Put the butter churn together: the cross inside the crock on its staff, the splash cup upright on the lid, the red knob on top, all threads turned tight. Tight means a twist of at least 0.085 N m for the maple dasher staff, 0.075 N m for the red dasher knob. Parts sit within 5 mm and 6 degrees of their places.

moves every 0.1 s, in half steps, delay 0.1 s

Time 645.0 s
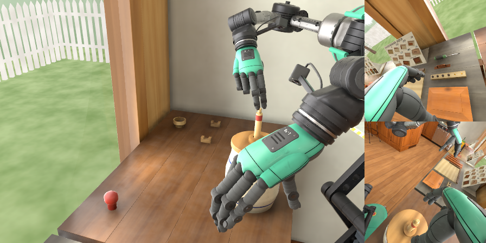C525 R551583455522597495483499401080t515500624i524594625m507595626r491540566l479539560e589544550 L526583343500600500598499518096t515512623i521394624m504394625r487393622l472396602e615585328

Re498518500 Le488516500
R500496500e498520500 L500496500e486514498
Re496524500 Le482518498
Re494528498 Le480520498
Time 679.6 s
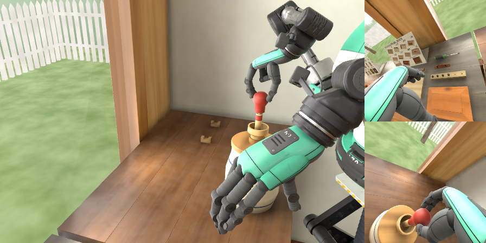C525 R552581455499600500429500570034t515523624i523571625m506572625r490543556l478541551e583542521 L526584343500600500598500518096t515512623i521394624m504394625r487393622l472396602e595602321

Rt502516496i499492498m500492498
R500504500500498498500t500499500i500501500m500500501
R500502498m500501500
R500500498500494498500t500499500i500501500m500502500
R502498500500476500500t500499500i500502500m500502499
R502498500500452500500t500497500i500503500m500503500
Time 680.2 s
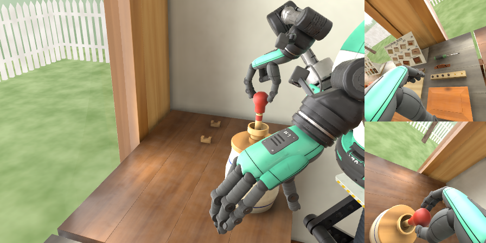C525 R552581455500600500427500569038t515521624i523573625m506574625r490543556l478541551e582542521 L526584343500600500598500518096t515512623i521394624m504394625r488393622l472396602e595602321

R502500502500422500500t500492500i500507500m500506500r500499502l501498502
R500502502500400498500t500494500m500505500r500498506l500498505e490574576
R500500502498388498500i500502500m500502500r500499504l500498505
R500500502498386498500r500497504
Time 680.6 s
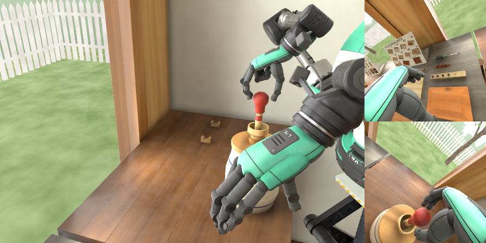C525 R553581455501600501403500526050t515514624i523579625m506580625r490542558l479540553e581551531 L526584343500600501598500518096t515512623i521394624m504394625r488393622l472396602e595602321

R500498500498386500500r500498504l501500502
R502500500498386500500l501500502e514574554
R502498500498386498500
R500498502498384498500t500501500r500500502l500500502
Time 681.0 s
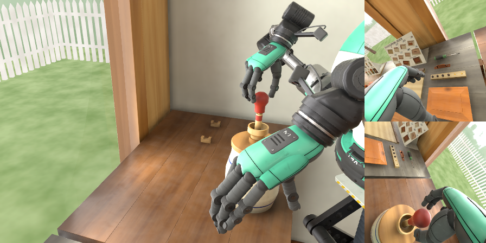C525 R553581455500600501414501449051t515514624i523579625m506580625r490539564l479539557e582568545 L526584343500600500598500518096t515512623i521394624m504394625r488393622l472396602e595602321

R500500502498384498500r500501502e488536508
R500500500498386498500
R500498500498386498500
R500500500498386496500e450500462
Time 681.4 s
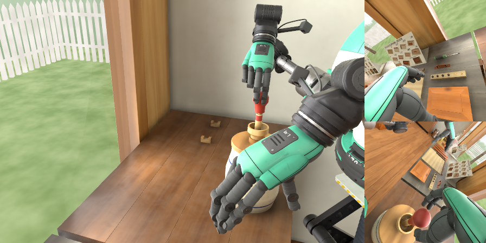C525 R553581456499600501477501403050t515514624i523579625m506580625r490540566l478539559e580575547 L526584343500600500598500518096t515512623i521394624m504394625r488393622l472396602e595602321

R500498500498384496500
R500498500500384498500
R500500500500384498500e434494426
R500500500502390498500
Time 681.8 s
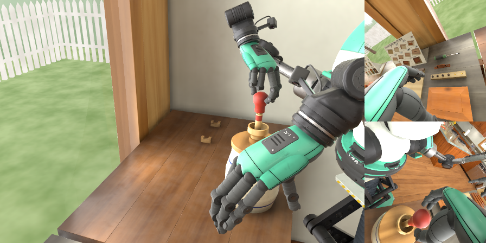C525 R553581456499600500554500416050t515514624i523579625m506580625r490540566l478539559e569575537 L526584343500600500598500518096t515512623i521394624m504394625r487393622l472396602e595602321

R500500500502406498500
R502498500502428498500e474484450
R502498500502458498500
R502498500
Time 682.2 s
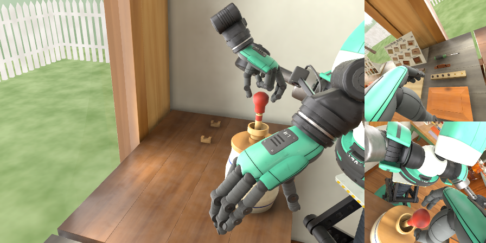C525 R553581456500600500596500471050t515514624i523579625m506580625r490540566l478539559e559573523 L526584343500600500598499518096t515512623i521394624m504394625r488393622l472396602e595602321

hold
hold
Rt500503500i500497500m500498500
R502500500500502502500t500508500i500492500m500492500
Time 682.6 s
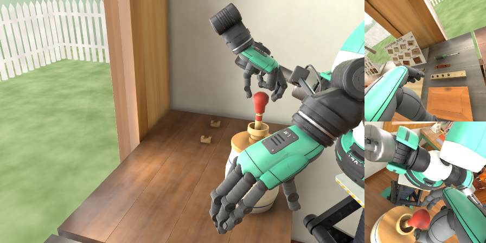C525 R553581456501600500596500474049t515515624i523578625m506579625r490540566l478539559e559573523 L526584343500600500598500518096t515512623i521394624m504394625r487393622l472396602e595602321

Rt500511500i500489500m500488500
R500498500500504500500t500505500i500498500m500498500
R500498500t502519496i499493499m500494498r500500498l501501498
R500500500t504535488i498485496m500487494r500500497
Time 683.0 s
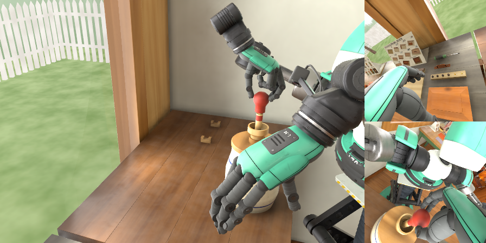C525 R553581456500600500596500472037t515521624i524572626m506573625r490540566l478539559e559573523 L526584343500600500598500518096t515512623i521394624m504394625r488393622l472396602e595602321

R502504500500502500500t505541483i498479493m499480492r500500497l501500497
R502506500500506500500i498479493r500500497l500500498
R502506500500522500500t504541482i497476493m500478492r500500497l500500498
R500508500500544500500m500478492r500500497l500500498e522502536
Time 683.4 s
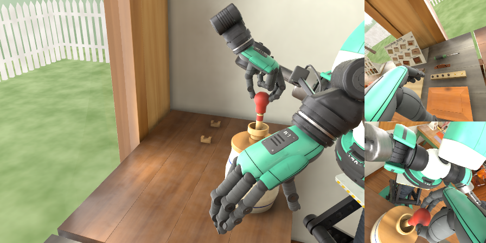C525 R553581456500600500595500469033t515524624i524572625m505572625r490540562l479540556e559573523 L526584343500600500598500518096t515512623i521394624m504394625r487393622l472396602e595602321

R500508500500576502500t504540483i498478493m500479492r500500497l501501498e542500560
R500508500500600502500t504538485i498479494m499480493l500501498e554508574
R500508500500612500500t504535487i498481495m499482494r500501497l500501498e562512576
R498508500500614500500t504533488i498482495m499483494l500500498e566514572
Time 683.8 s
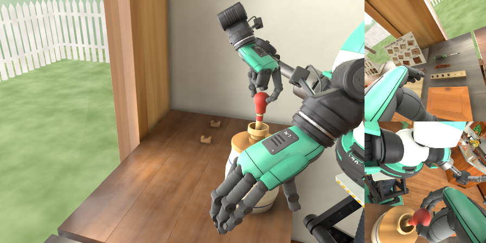C525 R553581455499600501564501423033t514523624i524571625m506572625r490540559l479541553e566573533 L526584343500600501598500518096t515512623i521394624m504394625r487393622l472396602e595602321

R498508500500616500500t504531489i498483496m500484495l500501498e564514562
R498508498500616502500t504530490i498484496m500485495r499501499e562508552
R500508498500616502500t504529490i498485496
R500508498500616502500r500501499
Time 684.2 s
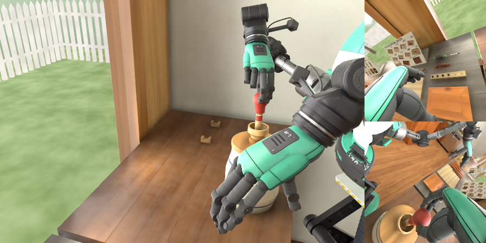C525 R552581455500600501489501401034t515523624i524571625m506572625r490541557l478542551e579574545 L526584343500600500598500518096t515512623i521394624m504394625r487393622l472396602e595602321

R498508500500616502500m500486496r500502499
R498508500500616502500t504532489i498484496m500485495
R498508498502616502500t504534488i497483495m499484495
R498508498502616502500
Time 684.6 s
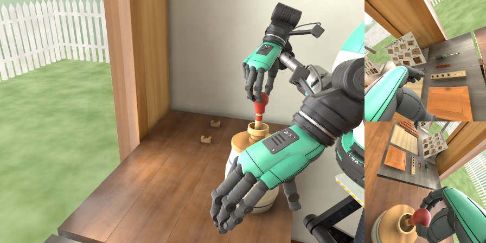C525 R553581455500600500415500447034t514523624i524571625m506572624r490543556l478542551e583569546 L526584343500600500598500518096t515512623i521394624m504394625r488393622l472396602e595602321

R498508498502616502500
R498506500502616502500m500484495e484418428
R498506500502616500500t505535487
R498506500502612500500
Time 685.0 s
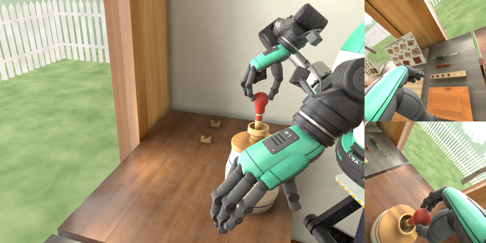C525 R552582455500600499401500514034t514523624i523571625m506572625r490543556l478542551e581557537 L526584343500600500598500518096t515512623i521394624m504394625r487393622l472396602e595602321

R498506500502596502500e500438426
R498506500502574502500e520444442
R500504502502542500500
hold
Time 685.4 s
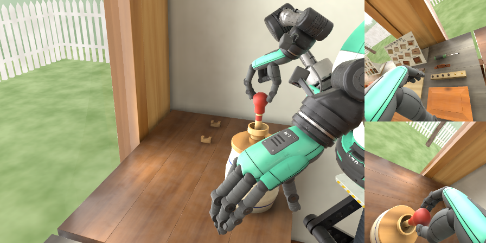C525 R552582455499600500427500568034t514523624i523571625m506572625r490543556l478542551e581544522 L526584343500600500598500518096t515512623i521394624m504394625r487393622l472396602e595602321

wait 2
Rt503526492i499487497m500487496
R500502500t501509498i500495499m500496499
R500500500500498500500t500499500i500501500m500501500
R500500500500494500500t500499500i499501500m500501500
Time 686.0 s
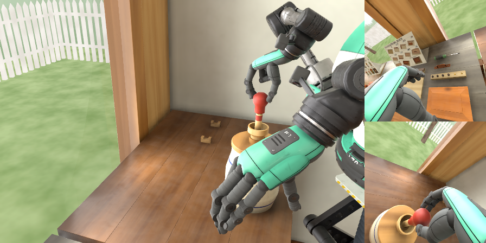C525 R552582455500600500428500570035t515522624i524571625m506572625r490543556l478542551e582543521 L526584343500600500598500518096t515512623i521394624m504394625r487393622l472396602e595602321

R500500500500476500500t500499500i499502500m500502500e506506516
R502500500500452500500t500499500i500502500m500502500
R502500500500422498500t500494500i500506500m500506500r500499501l500499501
R502500502500400498500t500492500i500506500m500506500r500499502e486574574
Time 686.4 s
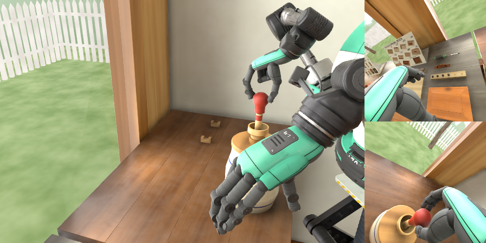C525 R552582455500600500414500551041t515519624i523574625m506575625r490543556l478542551e582547528 L526584343500600501598500518096t515512623i521394624m504394625r487393622l472396602e595602321

R500500502500388498500t500495500i500504500m500504500r500498506l501498505
R500500502498386500500t500499500m501500500r500499504l501499504
R500500502498386500500m500499500r500499506
R502498500498386498500r500499505l500500502e516574556
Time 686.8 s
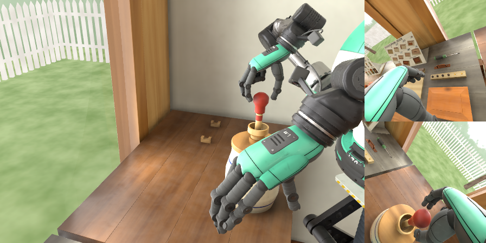C525 R552582455500600501401500486051t515513624i523579625m506580625r490541561l479540555e581560539 L526584343500600500598500518096t515512623i521394624m504394625r488393622l472396602e595602321

R502498500498386498500r500499503
R500498500498386498500r500500502l500500502
R500500502498386498500l500500502
R500500500498384498500e476520492
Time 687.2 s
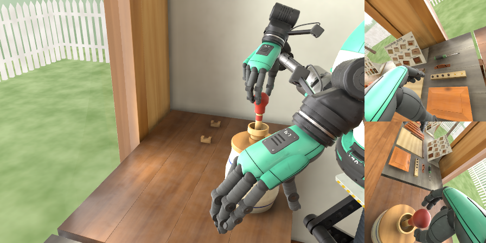C525 R553581455499600501449501414050t515514624i523579625m506579625r490540566l478540558e581575547 L526584343500600500598500518096t515512623i521394624m504394625r487393622l472396602e595602321

R500498500498384498500
R500498500500386496500l501500501
R500500500500386496500e440496448
R500500500500384496500
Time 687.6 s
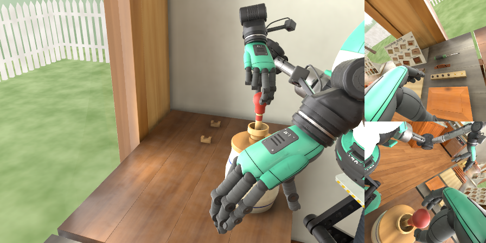C525 R553581456499600501516501401050t515514624i523579625m506579625r490540566l478540559e575576543 L526584343500600500598500518096t515512623i521394624m504394625r487393622l472396602e595602321

R500498500500384498500
R500498500500388498500e440490422
R502500500502406498500
R502500500502428498500e470486446
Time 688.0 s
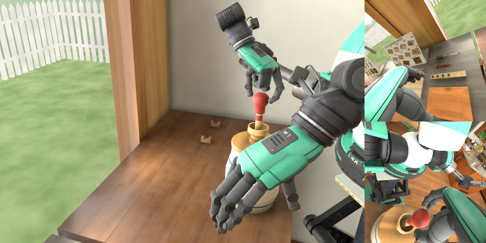C525 R552581456499600499582500443050t515514624i523579625m506579625r490540566l479540559e563575530 L526584343500600500598500518096t515512623i521394624m504394625r488393622l472396602e595602321

R502500500502458498500
hold
hold
hold
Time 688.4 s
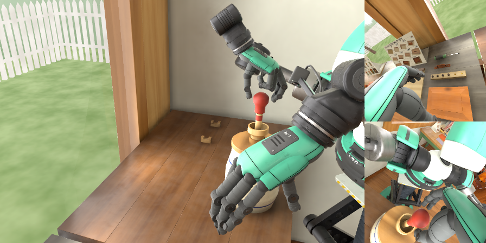C525 R553581456500600500596500474050t515514624i523579625m506579625r490540566l479540559e559573523 L526584343500600500598500518096t515512623i521394624m504394625r487393622l472396602e595602321

Rt500506500i500495500m500495500
R500498500500502500500t500511500i500489500m500489500
Rt500501500i500498500m500498500
R500500500500504500500t501511498i500495499m500495498r500500499l500500499
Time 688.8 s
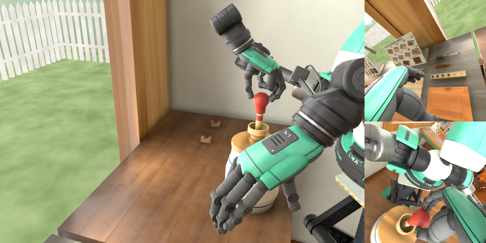C525 R553581456500600500596500473039t514519624i523573625m506573625r490540566l479540559e559573523 L526584343500600500598500518096t515512623i521394624m504394625r487393622l472396602e595602321

Rt503528492i499489497m500489496r500500497l500500497
Rt505542484i498480494m500481493
R502502500500502500500t505541483i498479494m499480492r500500497l501500498
R502506500500506500500t505541483i498478494m499479492r500500497l501501498
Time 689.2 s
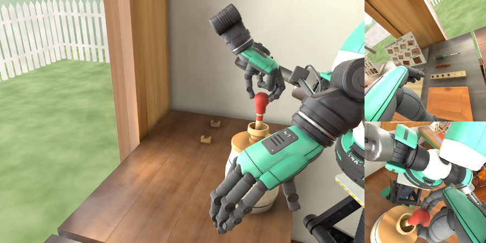C525 R552581456500600500596500471034t515523624i524572625m506572624r490540563l479540557e559573523 L526584343500600500598500518096t515512623i521394624m504394625r487393622l472396602e595602321

R502508500500522500500r500500497l500500498
R502508500500544500500r500500497l500500498e522502536
R500508500500576502500t505540483m500480493r500500497l500500498e538502556
R500508500502600502500t505539484i497480494m499481493l500501498e556504574
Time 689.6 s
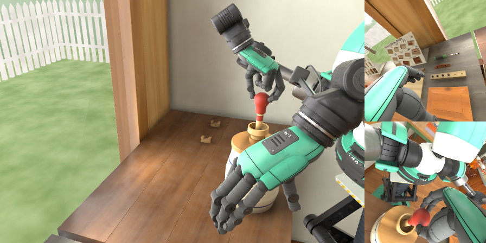C525 R553582455499600500583501444034t515523624i524571625m506572624r490540559l479540554e563573530 L526584343500600501598500518096t515512623i521394624m504394625r487393622l472396602e595602321

R500510500500612500500t505537485i497481495m499482494r500501498l500501498
R500510500500614500500t504536486i497482495l500501498
R500510500500616500500m500483494r500501498
R500510498500616502500t504535487r499501499e562508552
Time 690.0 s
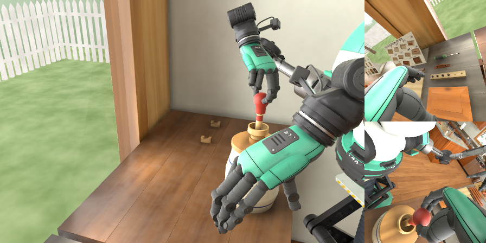C525 R553582456500600501529501404034t514523624i523572625m506572624r490541557l478541551e572575540 L526584343500600500598500518096t515512623i521394624m504394625r487393622l472396602e595602321

R500510498500616502500e556498540
R500510498500616502500r500502499e542490524
R498510498500616502500e526480508
R498510498500616502500
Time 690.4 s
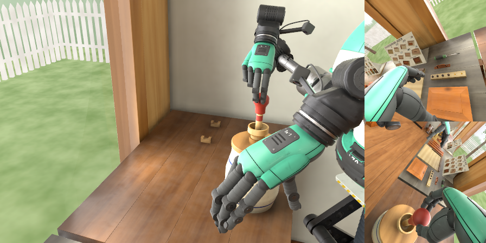C525 R553582455500600500443500418034t514523624i523571625m506572624r490543556l478541551e584573548 L526584343500600500598500518096t515512623i521394624m504394625r488393622l472396602e595602321

R498510498500614502500e488460474
R498508498502616502500e478442456
R498508498502616500500e476428440
R498508498502616502500e482418428
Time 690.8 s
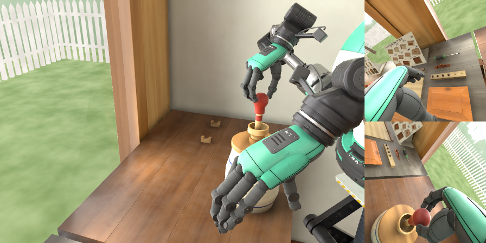C525 R553582455500600500403500474034t514523624i523572625m506572624r490543556l478541551e582566543 L526584343500600500598500518096t515512623i521394624m504394625r487393622l472396602e595602321

R498508498502616502500e484420418
R498508500502612502500e489426414
R500508500502596500500e504436426
R498506500502574500500e520442442
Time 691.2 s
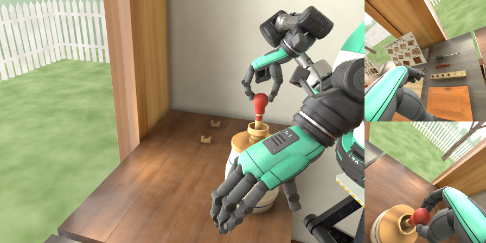C525 R552582455500600499413500550034t514523624i523572625m506572624r490543556l478541551e579550528 L526584343500600500598500518096t515512623i521394624m504394625r487393622l472396602e595602321

R498506502502542500500
R500506502502516500500
hold
hold
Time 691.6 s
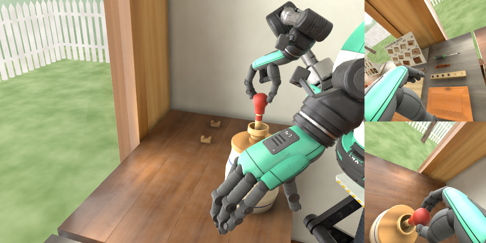C525 R553582455500600500429500570034t514523624i523572625m506572624r490543556l478541551e582543521 L526584343500600500598500518096t515512623i521394624m504394625r487393622l472396602e595602321

R500504500t504527491i499486497m500487496
R500502498t501510498i500495499m500495499
R500500500500498500500t500499500i500501500m500501500
R500498500500492500500t500499500m500501500
R502498500500474500500t500499500i499502500m500502500e508506518
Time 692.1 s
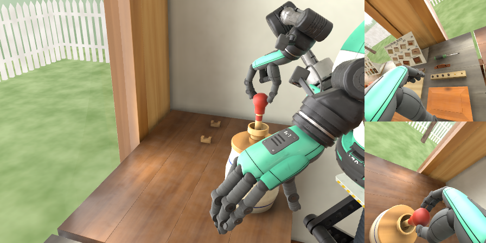C525 R552582455500600500428500570036t514521624i524573625m506573625r490543556l478541551e582543521 L526584343500600500598500518096t515512623i521394624m504394625r487393622l472396602e595602321

R502500500500452500500t500499500i500502500m500502500
R502500500500424498500t500494500i500506500m500506500r500499501l500499501
R500500502500400498500t501493500i500507500m500506500r500499502l501498503e486576574
R500500502500388498500t501495500i500504500m500503500r500498506l501498505
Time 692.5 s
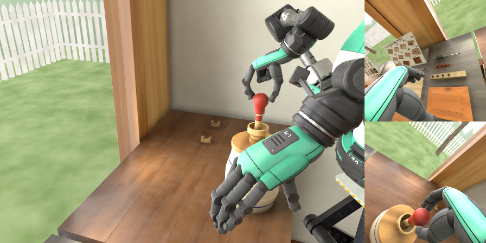C525 R553582455500600500407500535046t514517624i523578625m506578625r490542557l478541552e581551531 L526584343500600501598500518096t515512623i521394624m504394625r488393622l472396602e595602321

R500502502498386500500i501500500r500499504
R500500500498386500500r500497504
R502500502498386498500i500499500r500498503l500500502e516574554
R502498502498386498500t500501500r500499503
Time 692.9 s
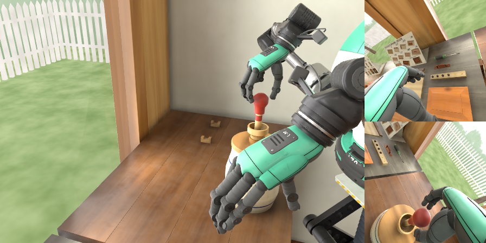C525 R553582455500600501406500467051t515514624i524580625m506580625r491540562l479539556e581565542 L526584343500600500598500518096t515512623i521394624m504394625r488393622l472396602e595602321

R500498500498386498500l500500502
R500500500498386498500l500500502
R500500500498386498500r500501501e476520492
R500500500498384496500
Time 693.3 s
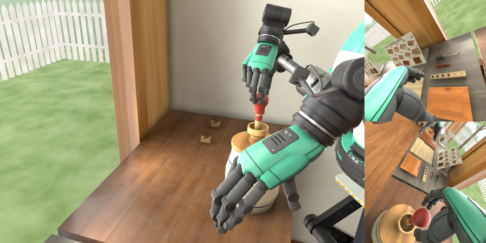C525 R553582455499600501458501409050t515514624i524579625m506580625r491539565l479539558e582575547 L526584343500600500598500518096t515512623i521394624m504394625r487393622l472396602e595602321

R500498500500384496500r500501501
R500500500500384498500e440496448
R500500500500386498500
R500500500500386498500e438488428
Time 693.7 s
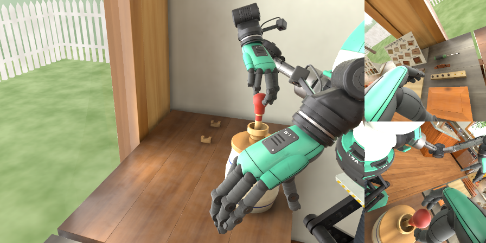C525 R553582456499600500545501411050t515514624i524579625m506580625r491540566l479539559e569575538 L526584343500600500598500518096t515512623i521394624m504394625r487393622l472396602e595602321

R500498500500388496500
R500498500502404498500
R502500498502428498500e466492444
R502500500502458498500
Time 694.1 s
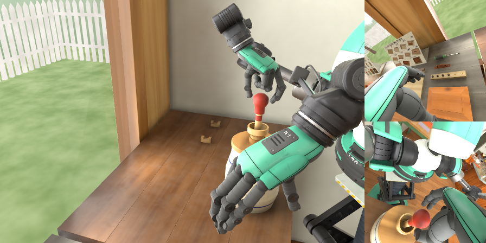C525 R552582456499600499592500462050t515514624i524579625m506580625r491540566l479539559e559574524 L526584343500600500598500518096t515512623i521394624m504394625r487393622l472396602e595602321

hold
R500500502502498500500
hold
Rt500503500i500498500m500498500
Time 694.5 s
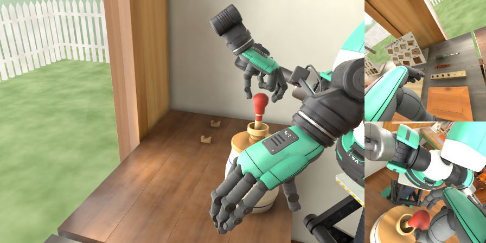C525 R553582456500600500596500473050t515514624i524579625m506580625r491540566l479539559e559574523 L526584343500600500598500518096t515512623i521394624m504394625r487393622l472396602e595602321

Rt500508500i500492500m500492500
R502498500500502500500t500511500i500488500m500489500
Rt500504500i500499500m500499500
R502500500500502500500t501518496i499494499m500494498r499500498l500500499
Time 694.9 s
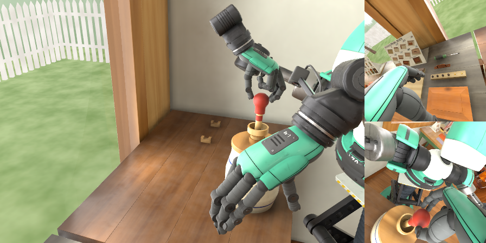C525 R553582456500600500596500473037t515520624i524572625m506573625r491540566l479539559e559574523 L526584343500600500598500518096t515512623i521394624m504394625r487393622l472396602e595602321

R500500500500502500500t503534488i498486496m500486494r499500497l501500497
R500500500500504500500t505540483i498479494m499480492r500500497
R500502500r500500497l501501497
R502506500500506500500t505540483i498477493m499477492r500500497
